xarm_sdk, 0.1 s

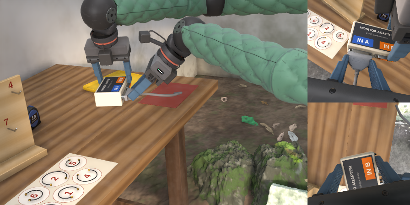R 758 -603 975, -19 -24 -95, -81 58 1, 70. L 744 -510 962, 59 -43 -69, -59 -81 1, 42. Camera 1187 462 1390, -42 -82 -40, -87 48 -8
right.set_servo_cartesian([758.4, -602.6, 974.7, 179.1, -17.8, -125.5])
right.set_gripper_position(537)
left.set_servo_cartesian([743.6, -509.7, 962.2, 179.4, -46.7, -35.5])
left.set_gripper_position(326)

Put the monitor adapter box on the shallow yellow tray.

right.set_servo_cartesian([759.0, -600.3, 974.7, 179.2, -17.4, -125.5])
right.set_gripper_position(459)
left.set_servo_cartesian([744.9, -510.7, 962.4, 179.4, -46.6, -35.9])
left.set_gripper_position(250)
